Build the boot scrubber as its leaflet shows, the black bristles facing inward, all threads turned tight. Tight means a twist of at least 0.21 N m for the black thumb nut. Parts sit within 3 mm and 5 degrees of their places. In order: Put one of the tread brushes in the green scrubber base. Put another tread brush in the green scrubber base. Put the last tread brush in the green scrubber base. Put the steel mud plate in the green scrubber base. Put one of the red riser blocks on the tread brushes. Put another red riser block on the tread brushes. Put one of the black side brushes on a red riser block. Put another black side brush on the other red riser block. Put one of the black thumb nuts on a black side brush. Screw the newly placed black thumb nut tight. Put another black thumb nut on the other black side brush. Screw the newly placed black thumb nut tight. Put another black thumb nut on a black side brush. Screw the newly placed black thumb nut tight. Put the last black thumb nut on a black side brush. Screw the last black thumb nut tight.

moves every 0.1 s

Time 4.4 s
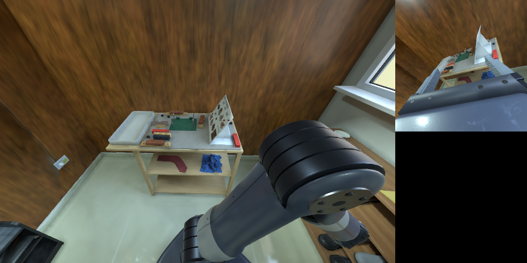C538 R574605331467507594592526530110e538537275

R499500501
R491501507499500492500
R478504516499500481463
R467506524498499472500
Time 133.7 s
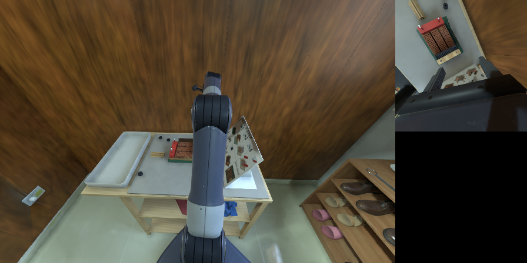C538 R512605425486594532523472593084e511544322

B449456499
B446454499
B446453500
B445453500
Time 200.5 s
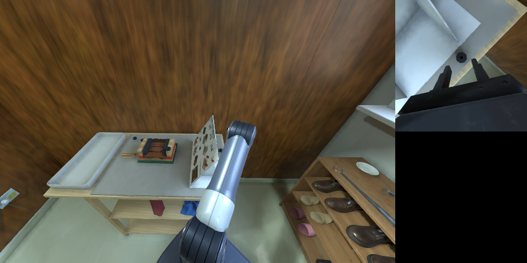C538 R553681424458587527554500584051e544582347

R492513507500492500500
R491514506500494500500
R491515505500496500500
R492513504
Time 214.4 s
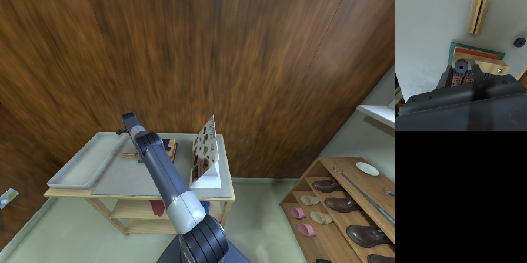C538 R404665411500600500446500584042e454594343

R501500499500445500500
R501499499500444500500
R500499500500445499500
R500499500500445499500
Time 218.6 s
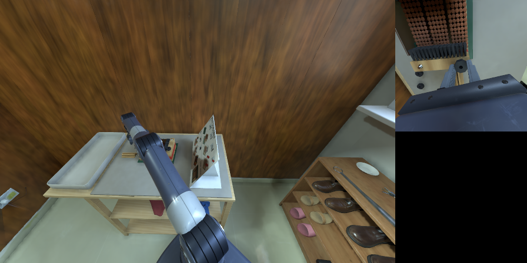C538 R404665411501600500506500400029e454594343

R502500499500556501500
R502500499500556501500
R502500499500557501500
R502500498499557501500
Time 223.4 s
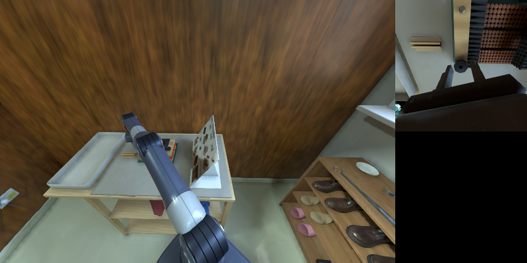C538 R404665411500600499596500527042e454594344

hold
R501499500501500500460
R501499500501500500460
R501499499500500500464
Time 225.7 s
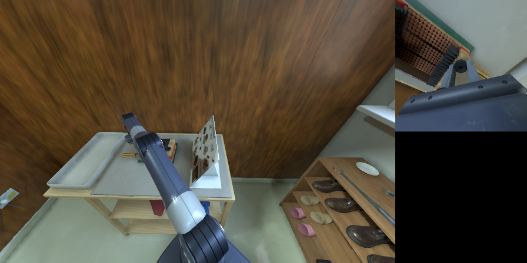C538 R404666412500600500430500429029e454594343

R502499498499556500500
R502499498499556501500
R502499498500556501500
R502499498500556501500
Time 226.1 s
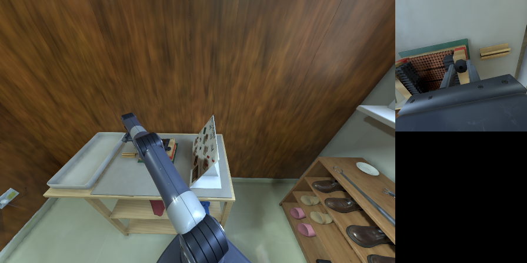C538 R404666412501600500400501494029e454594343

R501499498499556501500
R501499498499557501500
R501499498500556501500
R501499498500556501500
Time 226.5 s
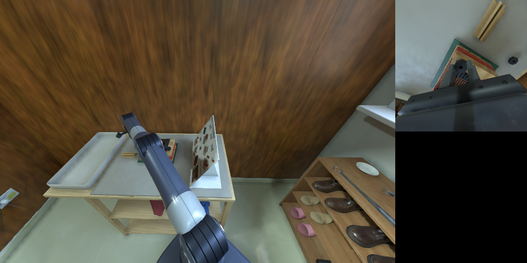C538 R405666411501600500436501577029e454595343

R501499498500556502500
R501499498500555502500
R501500499500555501500
R501500499500554500500
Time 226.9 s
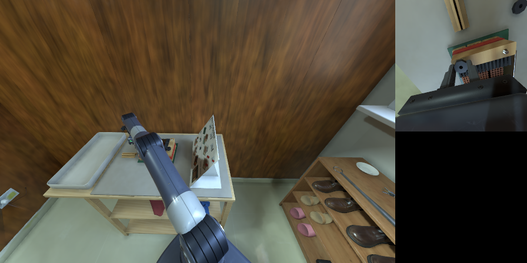C538 R405666411501600500516500599029e454594344

R500499499500542501500
R500499499500524501513
R501499499500491500500
R501499499500461500500
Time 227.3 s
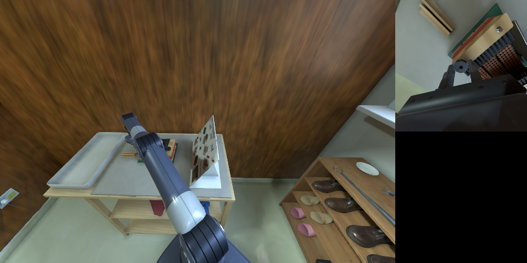C538 R405666411501600500545500589038e454594344

R500499499500447500500
R500499500500445500500
R501500500500444500500
R501500499500444500500
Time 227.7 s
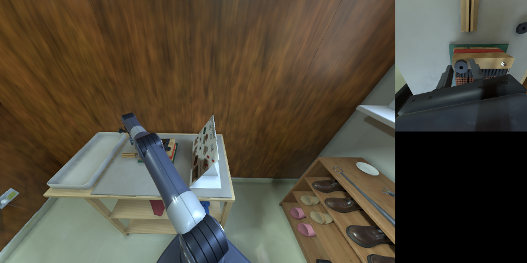C538 R404666411501600500466501594042e454595344

R501499499500444500500
R501499499500445500500
R501499500500445500500
R501499500500445500500
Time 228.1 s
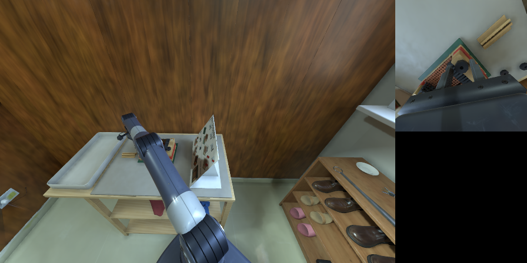C538 R404666411501600500412501547042e454594344

R501499499500445500500
R501499499500445500500
R501499499501444500500
R501499499501445500500
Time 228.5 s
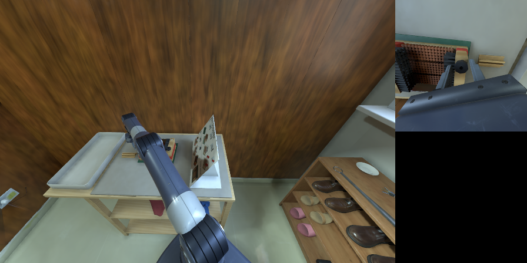C538 R405666411500600500410500456042e454594343

R500499499500445500500
R500499500500445499500
R501500500500444499500
R501499499500444500500
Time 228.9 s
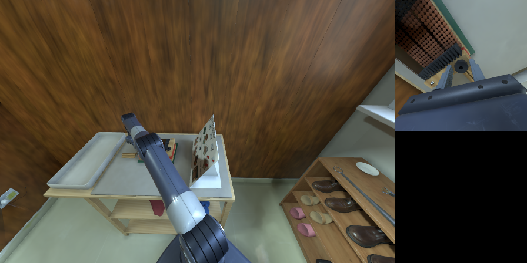C538 R404666411501600500473500404042e454595344

R501499499500445500500
R501499499501444500500
R501499499501444500500
R501499500500445500500
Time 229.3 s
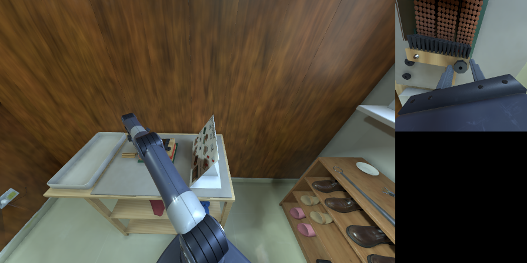C538 R404666411500600500553500415042e454593343

R501499500500445499500
R501500499501445500500
R500499499500445500500
R501499500500447500500
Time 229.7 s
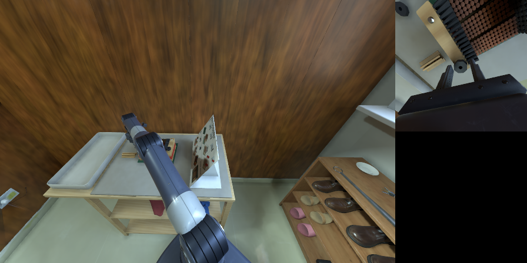C538 R404666411500600500598500482042e454594344

R501500500500458500500
R501498499501471500500
R501499499501485500500
R501499499500495500500
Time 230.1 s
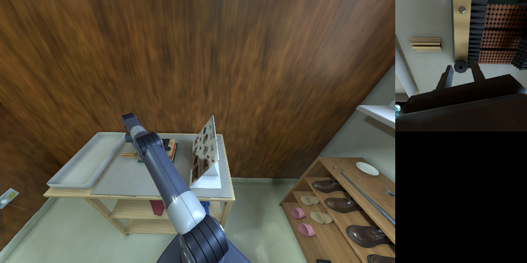C538 R404666411500600500596500528042e454593343

hold
R500499500500501500460
R500499499500500500460
R501499499500500500463
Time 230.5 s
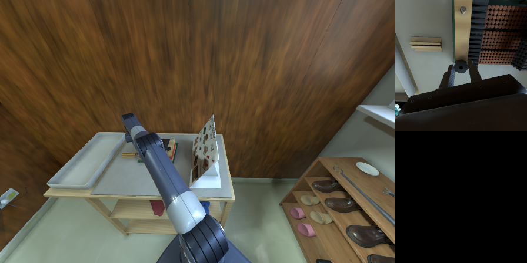C538 R404666411501600500596500529030e454594344

hold
hold
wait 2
R501499499500523500500
R501499499500547501500
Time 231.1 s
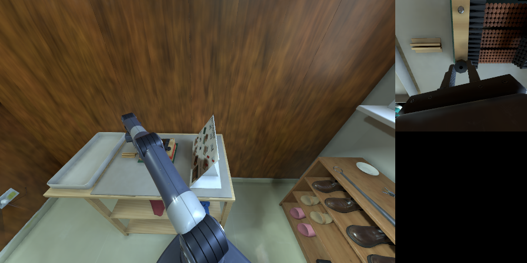C538 R404666411501600500599499516029e454594344

R501499499500555501500
R501499499500555501500
R501499499500556501500
R501499499500555501500
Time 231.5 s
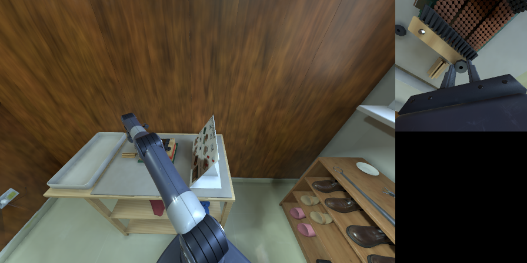C538 R404666411501600500578499437029e454594343

R501499499500556501500
R502499499500556501500
R502499499500555501500
R502499499500555501500
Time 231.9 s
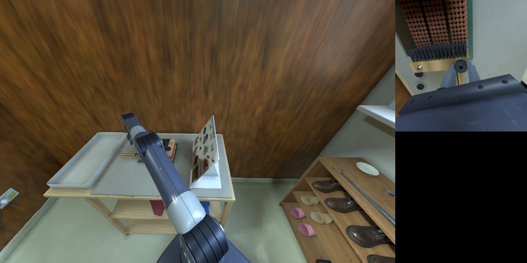C538 R404666411501600500506500400029e454594343

R502499499500556501500
R502499499500555501500
R502499499500556500500
R502500499500556500500
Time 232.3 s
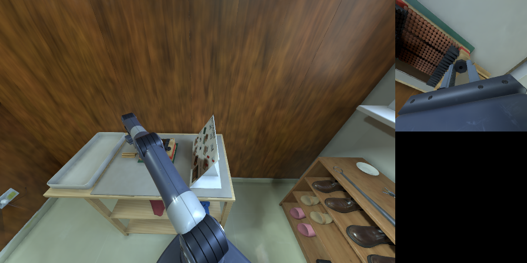C538 R404666412501600500430500429029e454594343

R502500498500556501500
R502500498500555501500
R501500498499556501500
R501500498499555501500
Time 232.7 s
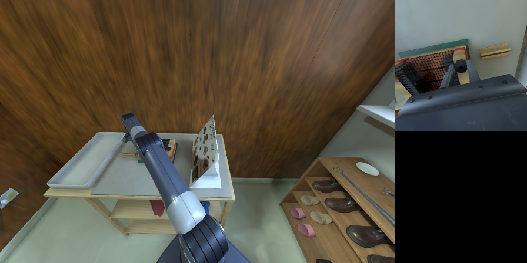C538 R404666412501600500400501505029e454594343

R501500498499556501500
R501500498500555501500
R501500498500556501500
R501500498500556501500
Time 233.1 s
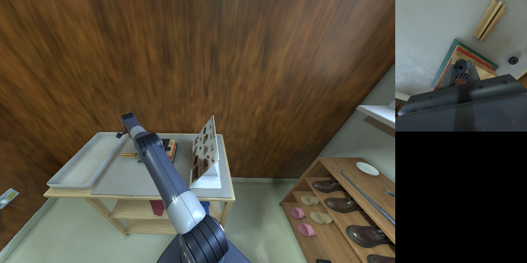C538 R404666411501600500429501570029e454595343

R501500499500555502500
R501500499500555502500
R501500499500555501500
R501500499500553501500
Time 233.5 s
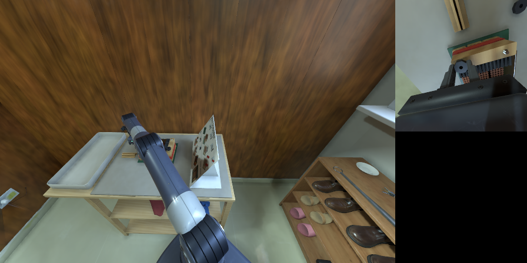C538 R404666411501600500516500599029e454594344

R501500499500542501500
R501500499500526500513
R501499499500492500500
R500499499500460500500
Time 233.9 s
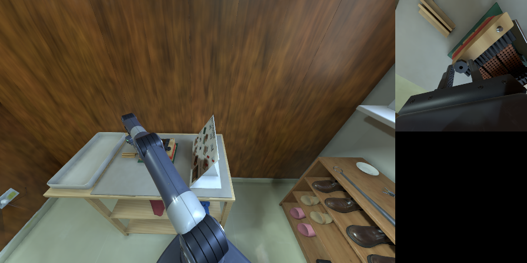C538 R405666411501600500546500589041e454594344

R500499499500446500500
R501500499500444500500
R501499500500445500500
R501498500500444500500
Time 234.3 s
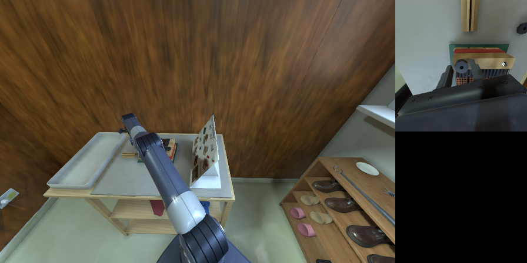C538 R404666411501600500466500594042e454594344

R501499499500445500500
R501499499500445500500
R501499500500444500500
R501500500500444500500
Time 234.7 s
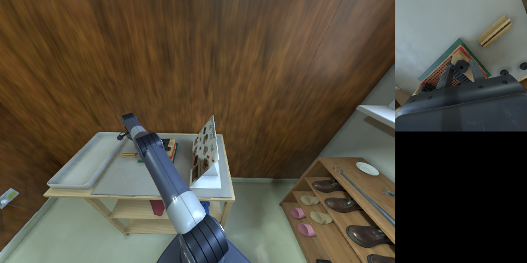C538 R404666411500600500407501537042e454594344

R501500499500445500500
R501499499500445500500
R500498499501444500500
R501499499501443500500
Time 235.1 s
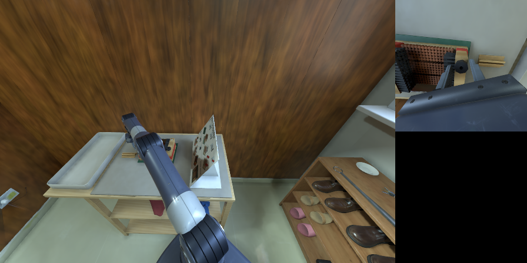C538 R404666411500600500410500456042e454594344

R501499499500445499500
R501500500500446499500
R500500500500446500500
R501499499500445500500
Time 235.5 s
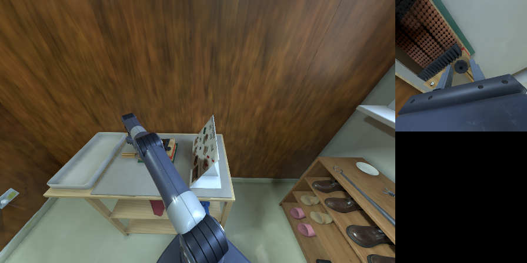C538 R404666411500600500472500404042e454594344

R501499499500444500500
R501499499501444500500
R501499499501444500500
R501498500500446500500
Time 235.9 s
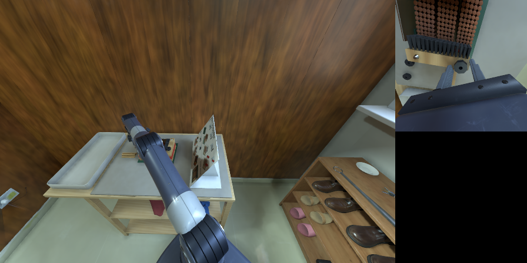C538 R404666411500600500552500415042e454593343

R501499500500444499500
R501500500501444500500
R500499499500445500500
R501499499500446500500
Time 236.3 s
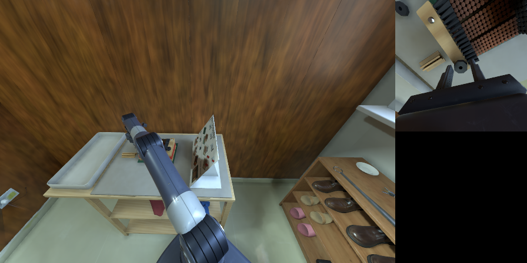C538 R404666411500600500596500472042e454594344

R501500499500458500500
R501499499501471500500
R501499500501485500500
hold
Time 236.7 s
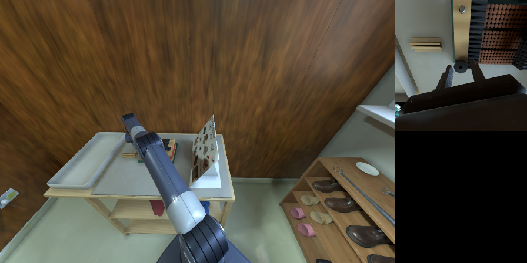C538 R404666411500600500596500529042e454594344

hold
R500499499500501500460
R500499499500500500460
R501500499500500500464
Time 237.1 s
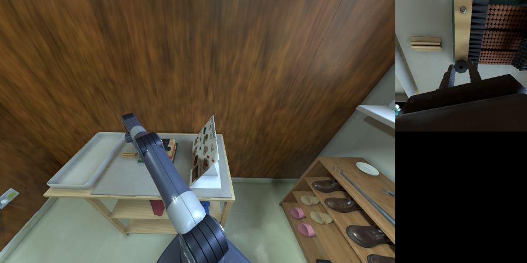C538 R404666411500600500596500528032e454594344

hold
hold
hold
R501500499500522500500
R501500499500543500500
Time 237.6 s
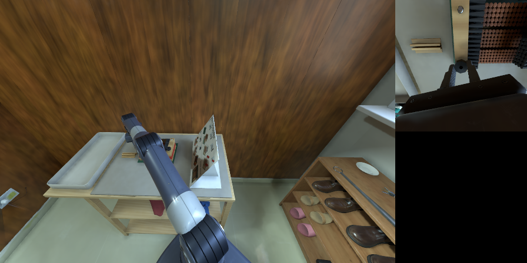C538 R404666411500600500599500515029e454594343

R501500499500549501500
R501500499500550501500
R501500499500552501500
R501500499500551501500
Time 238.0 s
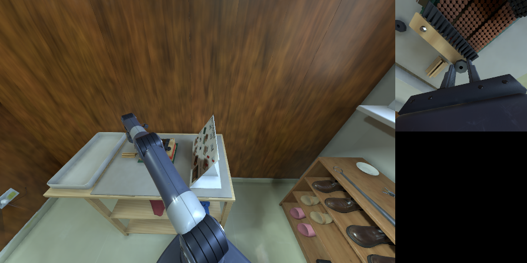C538 R404666411501600500582499443029e454594343

R501500499500550501500
R502500499500551501500
R502500499500551501500
R502500499500551501500
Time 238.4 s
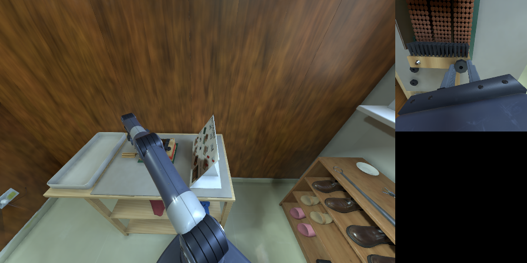C538 R404666411501600500520500402029e454595343

R502500499500551501500
R502500499500552501500
R502500499500552501500
R502500499500551501500
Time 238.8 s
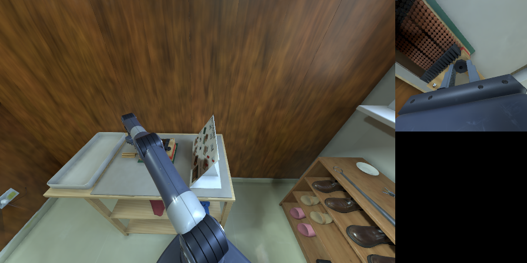C538 R404666412501600500446500416029e454594344

R502500499500551501500
R502500498500552501500
R502500498499552501500
R501500498499551501500
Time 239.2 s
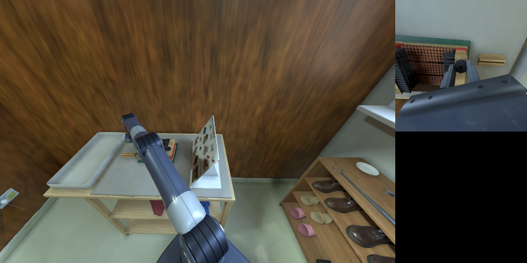C538 R404666412501600500403501477029e454594343

R501500498499551501500
R501500498499552501500
R501500498499552501500
R501500498499550501500
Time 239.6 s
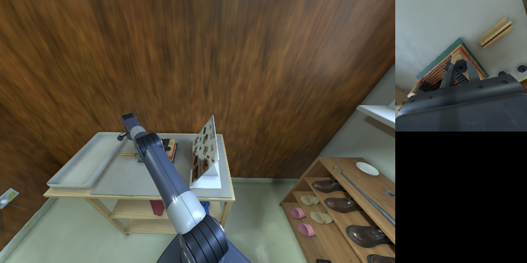C538 R404666412501600500414501550029e454594344

R501500499500540501500
R501500499500528501500
R501500499500516500500
hold
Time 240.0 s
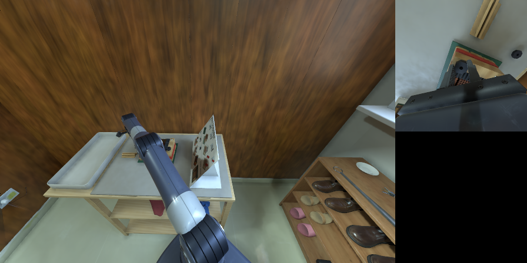C538 R404666411500600500440500580030e454594344

hold
R502500499500503500512
hold
hold
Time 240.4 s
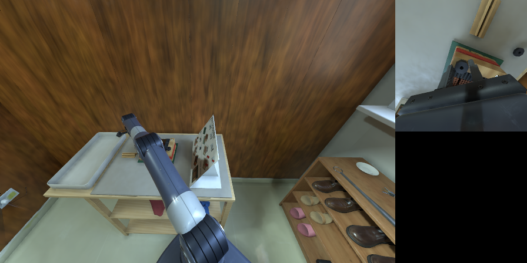C538 R405667411501600500443501582041e454594344

hold
hold
hold
R503486503504504503500
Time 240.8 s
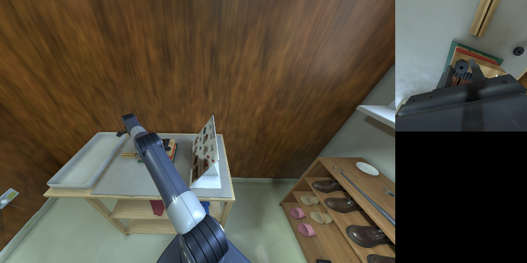C538 R405666411501600500443500582042e454594344

R507474507510510506514
R518473515515517510500
R529482522517521514500
R537488528516524516500
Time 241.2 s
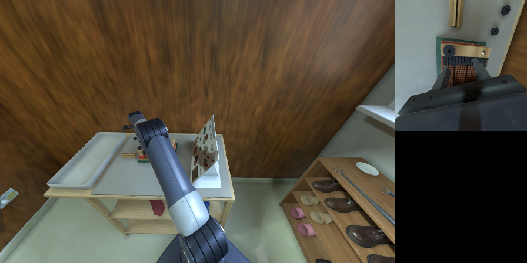C538 R413657419487596524470473591056e463573338

R541491530513525516500
R544494531509525516500
R544495530505525515500
R545497529500524513500
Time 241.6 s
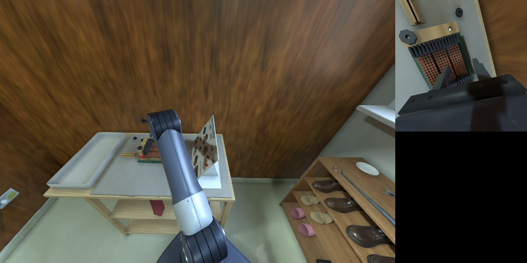C538 R432654433479589542513460591056e475565338

R544499527497523512500
R545501526493525510500
R542501523489525508500
R530501516489520505500
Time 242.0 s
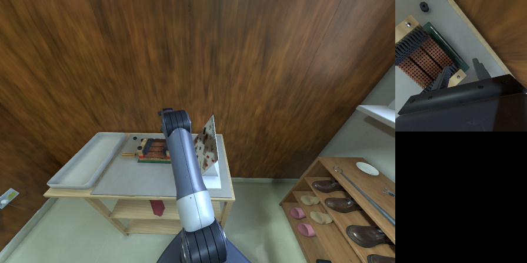C538 R450655443482591538550475583056e483568344

R517501508491514503500
R507500502495507501500
R503499500499502500500
hold
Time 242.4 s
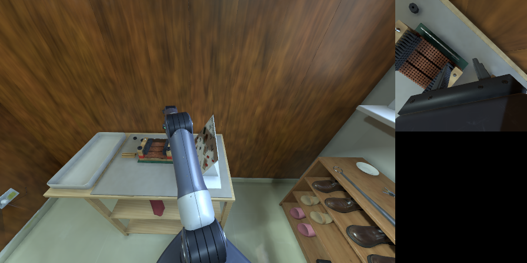C538 R453655445483593534558482579056e485572347

hold
R500499499
hold
hold
R499499498
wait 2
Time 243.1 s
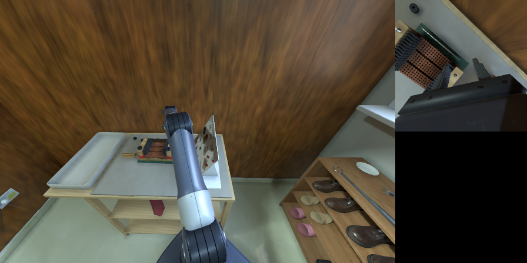C538 R453655444483593534558481579056e484572347

hold
B502501500
B507506500
B514512500
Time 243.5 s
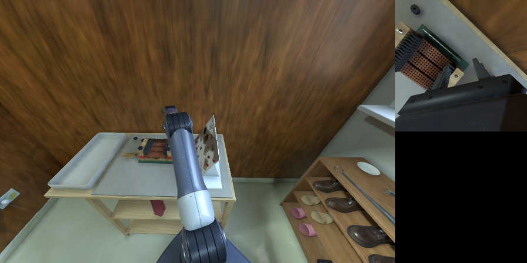C538 R452655444483593534558481579056e485572347

B521519500
B528525500
B534530500
B540534500
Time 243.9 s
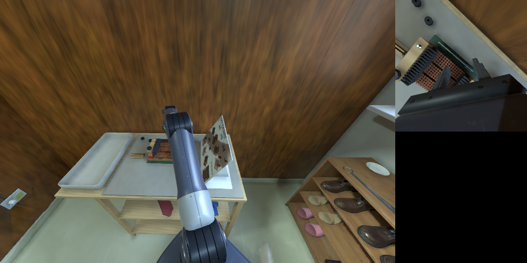C538 R453655444483593534558481579056e487572347

B544538500
B547542500
B549544500
B551545500
